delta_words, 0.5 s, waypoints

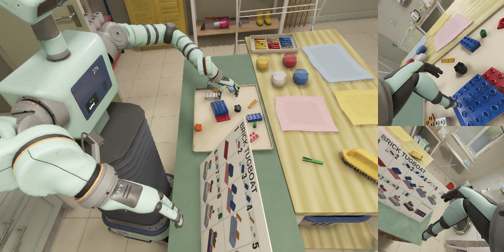R -111 395 150, -1 100 0, 98 1 -22, 81, tips 13 -10 103, 18 89 104, 3 90 105. L 107 690 798, 0 100 0, -98 0 -19, 70, tips 13 1 105, 20 -81 106, 5 -81 105. Base. Camera 748, -8 74 67, 99 11 0

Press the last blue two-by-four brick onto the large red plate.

R near 1 tipaway 0 L right 107 down 9 near 113 cw 5 open 2t500502499i499499500m500499500 B500500500
